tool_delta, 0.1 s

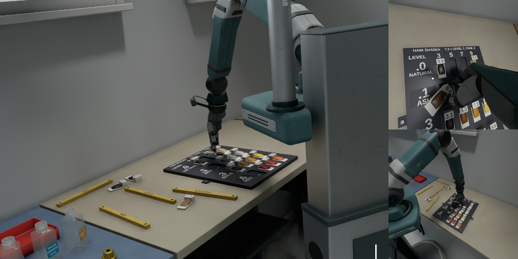R 16 508 1575, -7 86 -51, -4 51 86, 7, tips 15 31 124, 16 61 125, 6 45 65. Base. Camera 582, -3 26 96, 99 11 0

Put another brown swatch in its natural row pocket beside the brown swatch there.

R514524489490481467493t501507498i501494498m500500500 B500500500
